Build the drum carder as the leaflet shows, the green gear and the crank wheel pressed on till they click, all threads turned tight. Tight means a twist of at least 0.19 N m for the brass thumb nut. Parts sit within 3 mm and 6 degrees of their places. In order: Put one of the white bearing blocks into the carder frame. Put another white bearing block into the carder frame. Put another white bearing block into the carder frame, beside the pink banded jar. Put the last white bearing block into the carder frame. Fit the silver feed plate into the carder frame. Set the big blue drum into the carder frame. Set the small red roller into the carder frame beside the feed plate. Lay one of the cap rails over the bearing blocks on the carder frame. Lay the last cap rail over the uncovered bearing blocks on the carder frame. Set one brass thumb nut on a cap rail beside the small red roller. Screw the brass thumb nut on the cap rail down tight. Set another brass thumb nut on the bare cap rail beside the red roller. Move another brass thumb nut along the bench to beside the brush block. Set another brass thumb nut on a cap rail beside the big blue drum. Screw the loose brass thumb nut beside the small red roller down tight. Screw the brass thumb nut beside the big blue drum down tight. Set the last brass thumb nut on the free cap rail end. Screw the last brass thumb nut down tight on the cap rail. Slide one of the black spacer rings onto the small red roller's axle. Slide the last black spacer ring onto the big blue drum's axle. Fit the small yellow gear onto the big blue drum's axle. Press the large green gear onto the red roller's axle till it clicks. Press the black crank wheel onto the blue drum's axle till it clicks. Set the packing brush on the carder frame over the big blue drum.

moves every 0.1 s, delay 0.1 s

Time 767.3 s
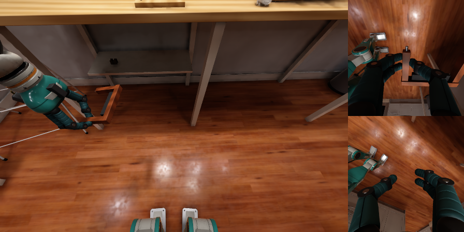C557 R580524305500600502577499564038t500472645i512527647m488527647e606416255 L430585304521598499503500600010t500514645i512487646m488487646e376509245 E500557

R500490506503501501500
R499489507504502501500
R499486508505502501500e499492493
R499484508506502501500e498490492
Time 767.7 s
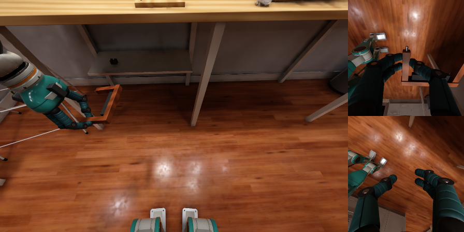C557 R580521308499600507579497562038t500472645i512527647m488527647e607415252 L430585304521598500503500600010t500514645i512487646m488487646e376509245 E500557

R499482509507502501500
R499482510507503501500
R499480511507503501500
R498478511508503502500e501492487
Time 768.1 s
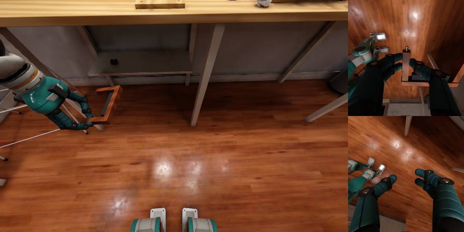C557 R579513313498599517581492558038t500472645i512527647m488527647e607412248 L430586303521598499503500600010t500514645i512487646m488487646e377510245 E500557

R497475510509503503500e499490485
R497474510509503503500
R497471510509504503500
R496471510510504504500e503493483
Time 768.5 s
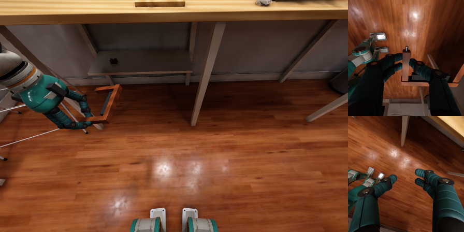C557 R578501317495595530584488553038t500472645i512527647m488527647e608408241 L430585304521598500503500600010t500514645i512487646m488487646e376509245 E500557

R495469510510503504500e502493483
R495468509511503504500e503494481
R495468508511504505500e504496480
R494465507511504506500e505497479
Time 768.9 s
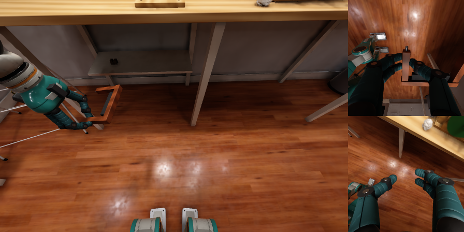C557 R575486322490588547588486545038t500472645i512527647m488527647e609405233 L430585304521598499503500600010t500514645i512487646m488487646e376509245 E500557

R494464506511503507500e505498479
R494464505511504508500
R496466502510506509500
R499469499509508511500
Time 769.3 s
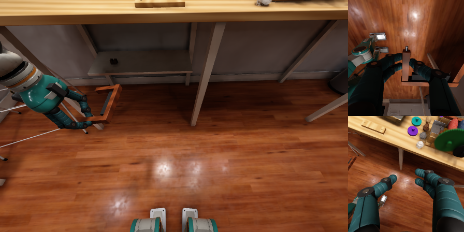C557 R573470324483578561593491536038t500472645i512527647m488527647e612405224 L430585304521598500503500600010t500514645i512487646m488487646e376509245 E500557

R504475497506511513500
R510484494502515516500
R516496491497521520500e512511483
R521508488491526524500e516516485
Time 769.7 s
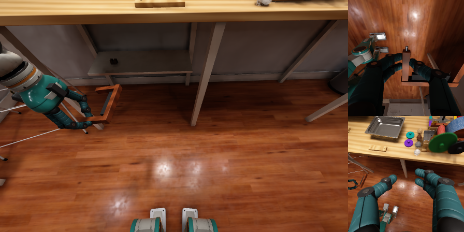C557 R578466321480573566598517511038t500472645i512527647m488527647e617409215 L430585304521598500503500600010t500514645i512487646m488487646e376509245 E500557

R524520485486529526500e515517489
R523529482483532527500e514517491
R520533481482533526500e513517493
R516535479480532525500e513517496
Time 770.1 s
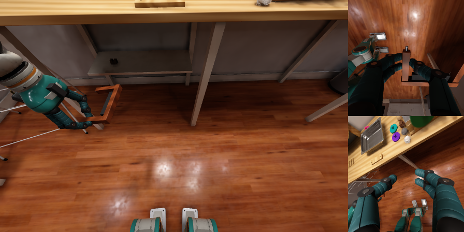C557 R586476314479579558582547466038t500472645i512527647m488527647e623416211 L430585304521598500503500600010t500514645i512487646m488487646e376509245 E500557

R512536478479531523500e512518498
R509535477479531521500e511518499
R506536477479530518500e511518501
R504532477480528514500e510518502 Li500526487m500526486
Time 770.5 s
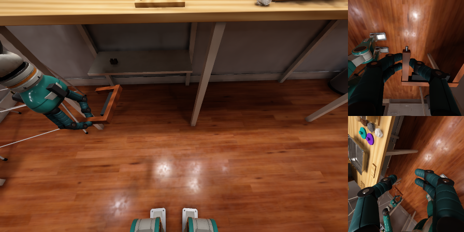C557 R590492304476587542539549422038t500472645i512527647m488527647e628424210 L430585304521598500503500600010t500514645i512487646m488487646e376509245 E500557

R503531477480526511500e510518504
R502529478481525508500e508517506
R502526479481524504500e508515506
R502525480482522502500e507515509
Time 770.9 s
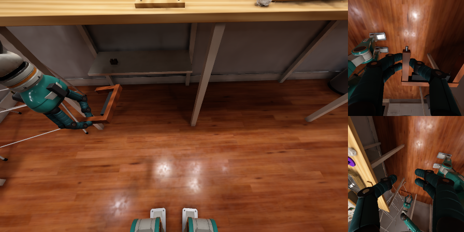C557 R591505294477594525501526403038t500472645i512527647m488527647e632431212 L430585304521598500503500600010t500514645i512487646m488487646e376509245 E500557

R502522481484522499500e505513509
R502520482485521497500e505512510
R501518486486518495500e504510516
R501511495489514493500e503507522
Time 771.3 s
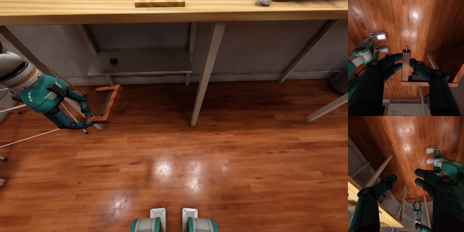C557 R592514286488599508470504405038t500472645i512527647m488527647e634436217 L430585304521598500503500600010t500514645i512487646m488487646e376509245 E500557

R500506508491506491500
R498494526495495490500
R492486539497485490500e490496553
R484479546500478492500e486492553
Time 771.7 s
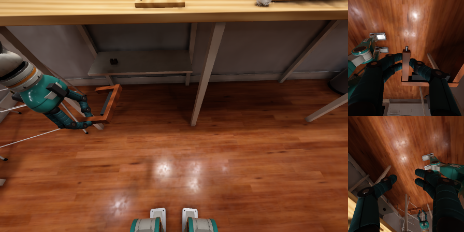C557 R590511298501600501481501402038t500472645i512527647m488527647e632437235 L430585304521598500503500600010t500514645i512487646m488487646e376510245 E500557

R478476547501475494500e482490550
R472476544501474496500e478491548
R467474541501473497500
R464473538501473498500
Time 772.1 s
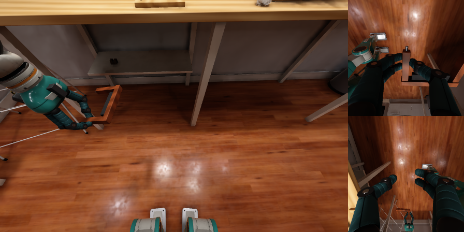C557 R580501315506600503516502401038t500472645i512527647m488527647e623432256 L430585304521598500503500600010t500514645i512487646m488487646e376509245 E500557

R461475534500474498500
R458475530500475499500
R457475525500475499500
R457477520500476499500
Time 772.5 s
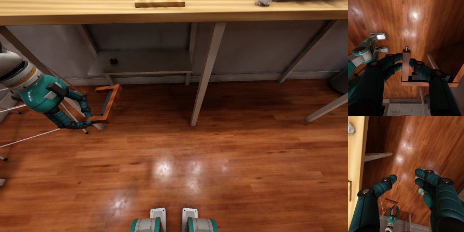C557 R562491328507600505552500414038t500472645i512527647m488527647e610429271 L430585304521598500503500600010t500514645i512487646m488487646e376509245 E500557

R457479517499477499500
R457480514499478500500
R457481510499479500500
R458482506499480500500e467491516
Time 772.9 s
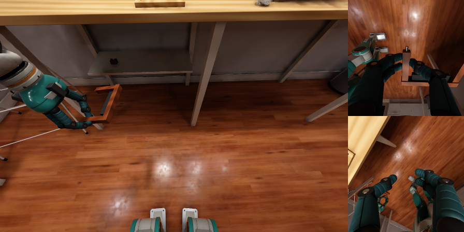C557 R543482334506600505577499436038t500472645i512527647m488527647e596427281 L430585304521598500503500600010t500514645i512487646m488487646e376509245 E500557

R460484504499481500500
R462485502499482500500
R464487500498484500500
R466488499498485500500
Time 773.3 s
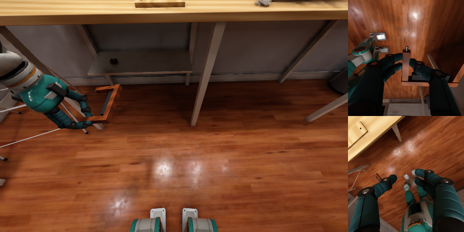C557 R526475335505600504591497459038t500472645i512527647m488527647e582424287 L430585304521598500503500600010t500514645i512487646m488487646e376509245 E500557

R469490497498485500500
R472491496499486500500 Lt500471484
R474492495499488500500
R476493495498489500500
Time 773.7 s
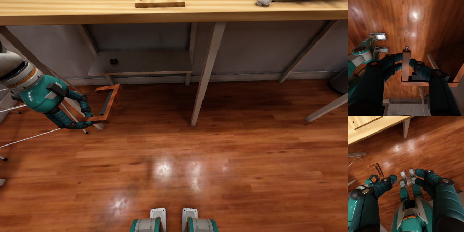C557 R512471334504600502598496481038t500472645i512527647m488527647e572423289 L430585304521598500503500600010t500514645i512487646m488487646e376509245 E500557

R479494496498490500500
R483495496499492501500
R486496496499493501500
R488497496499494500500
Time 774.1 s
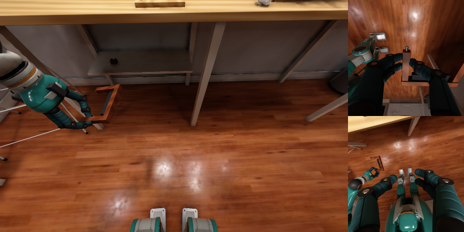C557 R506469332504600500600496491038t500472645i512527647m488527647e565423291 L430585304521598500503500600010t500514645i512487646m488487646e376509245 E500557

R490498497499496500500
R494499498500497500500
R497499499
hold
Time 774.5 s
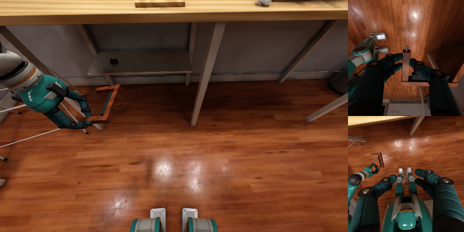C557 R503468331504600500600496496038t500472645i512527647m488527647e563423291 L430585304521598500503500600010t500514645i512487646m488487646e376509245 E500557

R500500500
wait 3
L508483503500500492500
L516466505500500484500
L519459507500500481500
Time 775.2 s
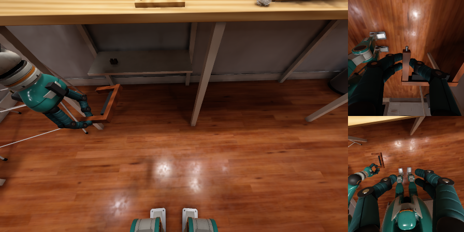C557 R503468331504600500600496496038t500472645i512527647m488527647e563423291 L433580305528596500503499600010t500514645i512487646m488487646e375507244 E500557

L519460506500501481500
L520459506500501481500
L519460506499500481500
L519461506499500481500
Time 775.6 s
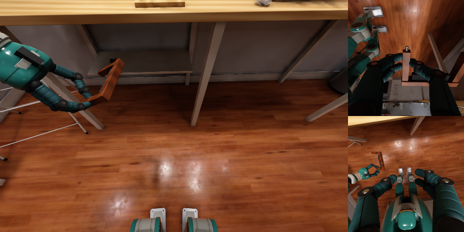C557 R503468331504600500600496496038t500472645i512527647m488527647e563423291 L442562307553585499503499600010t500514645i512487646m488487646e373505244 E500557

L519461507499500481500
L521461506500500481500
L523462506500500482500
L525465505500501482500
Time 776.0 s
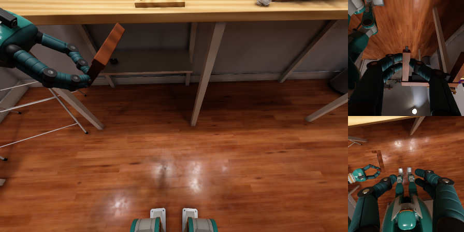C557 R503468331504600500600496496038t500472645i512527647m488527647e563423291 L451545310574567499503499600010t500514645i512487646m488487646e375507245 E500557

L527466505499501482500
L530468505499500483500
L532469504500500484500e517516507
L535470503500500484500e520518507
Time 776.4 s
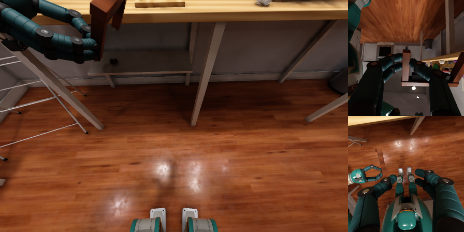C557 R503468331504600500600496496038t500472645i512527647m488527647e563423291 L464530312589546498503499600010t500514645i512487646m488487646e380512248 E500557

L536471503499500484500
L537472503500500484500
L537473503500500484500
L538472503500500484500
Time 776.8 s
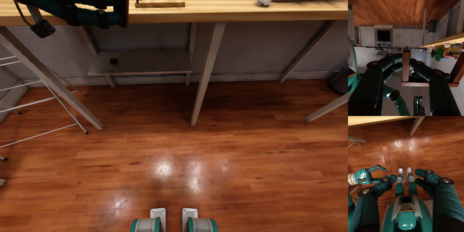C557 R503469331504600500600496496038t500472645i512527647m488527647e563423291 L480518314597524497503499600010t500514645i512487646m488487646e390519252 E500557

L538472503499500485500
L537472503499500485500
L534473503500500485500
L522483502500500490500
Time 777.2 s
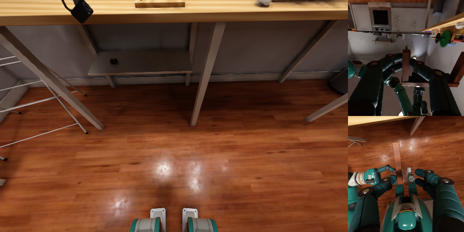C557 R503468331504600500600496496038t500472645i512527647m488527647e563423291 L496505315600502497503500600010t500514645i512487646m488487646e402525256 E500557

hold
hold
hold
hold
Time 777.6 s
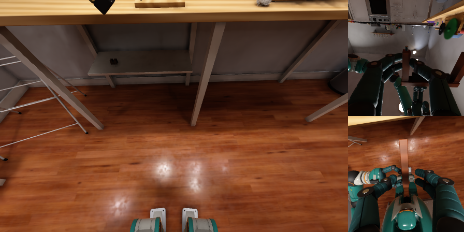C557 R503468331504600500600496496038t500472645i512527647m488527647e563423291 L500502315600496497503499600010t500514645i512487646m488487646e404526257 E500557

E500498
E494482
E482453
E469418
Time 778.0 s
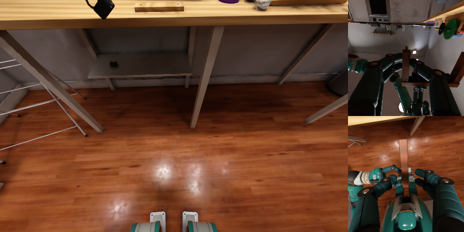C553 R501469330504600500600496499038t500472645i512527647m488527647e561424291 L498503315600496499501499600010t500514645i512487646m488487646e403527254 E499553

E458390
E453375
E454377
E462396
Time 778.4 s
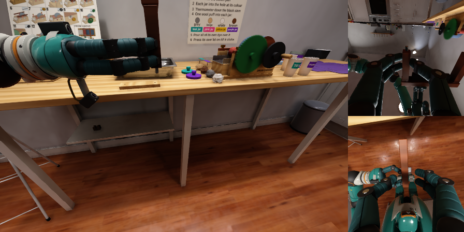C525 R484477326504600501599496516038t500472645i512527647m488527647e550431298 L484511310598496517483499599010t500514645i512487646m488487646e402534233 E488525

E474431
hold
hold
hold
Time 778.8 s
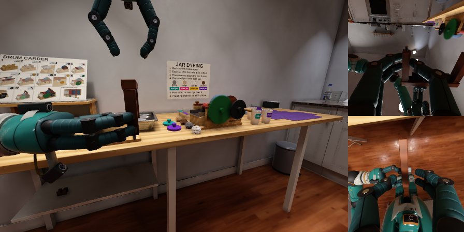C512 R476481324504600501597496525038t500472645i512527647m488527647e545435302 L477515308597496526474499597010t500514645i512487646m488487646e402538224 E483512

hold
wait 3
B503500500
B511500500
B521499500
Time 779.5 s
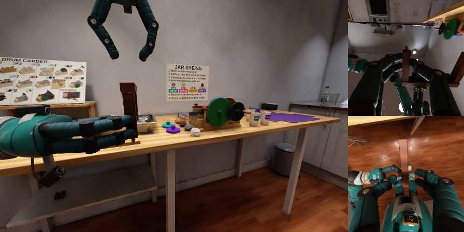C511 R476481324504600502597496525038t500472645i512527647m488527647e544435304 L477515308597496526474499597010t500514645i512487646m488487646e402539225 E483512

R499502504499500500500 B531499500
B540499501
B548499501
B554498501
